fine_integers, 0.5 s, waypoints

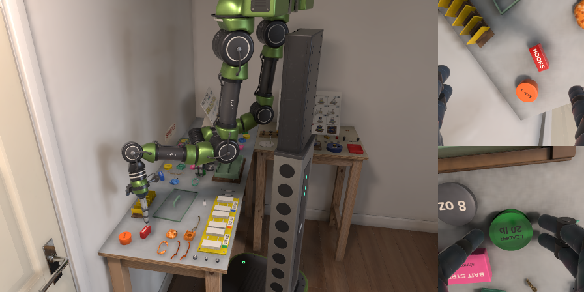R 386 -67 23, 0 0 -100, -26 97 0, 60, tips 0 -39 145, 12 38 146, -12 38 146. L 371 468 143, 30 -16 -94, -82 45 -34, 126, tips 0 75 145, 12 -74 147, -12 -74 147. Base. Camera -384 1289 893, 40 -81 -42, -90 -44 -1
38609,-6747,2326,-4129,31143,-24,5991,0,-3920,14535,1152,3780,14643,-1151,3781,14643,37052,46753,14299,-14945,25211,-4423,12610,0,7516,14544,1151,-7406,14655,-1152,-7406,14655,0,0,0

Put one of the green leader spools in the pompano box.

38608,-6728,1780,-4071,31154,-26,5020,0,-3421,14535,1151,3280,14643,-1152,3281,14643,37027,46737,14306,-14944,25209,-4422,12610,0,7519,14542,1151,-7410,14652,-1152,-7410,14652,4,0,-1
